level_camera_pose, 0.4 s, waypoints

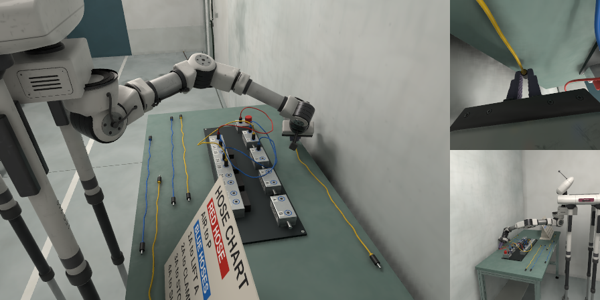R 265 614 1018, 9 78 62, -99 1 12, 12. Base. Camera 648, -1 55 84, 100 2 0
R566654505509578562401501512012 B500500500

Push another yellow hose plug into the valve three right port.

R557617493506596526403500525000
